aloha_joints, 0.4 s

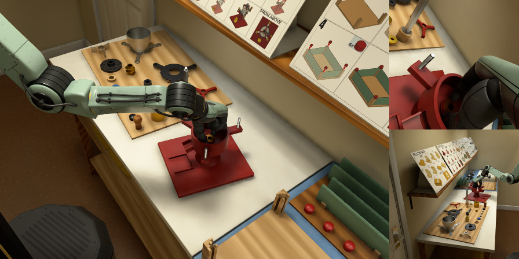R joints 66 29 73 32 -78 -69, 440 -541 117, 2 -16 -99, 100 0 2, 16, tips 20 31 149, 21 78 150, 8 54 76, -14 51 67. Torso joints 785. Base. Camera -205 -892 885, 59 37 -71, 56 -83 3
[1.154, 0.507, 1.267, 0.553, -1.365, -1.209, 0.14, 0.020, 0.031, 0.149, 0.021, 0.078, 0.150, 0.008, 0.054, 0.076, -0.014, 0.051, 0.067, 0.785, 0.000, 0.000, 0.000]

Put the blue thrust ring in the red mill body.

[1.158, 0.542, 1.333, 0.553, -1.477, -1.140, 0.19, 0.020, 0.028, 0.148, 0.020, 0.083, 0.150, 0.008, 0.054, 0.081, -0.014, 0.050, 0.073, 0.785, 0.000, 0.000, 0.000]
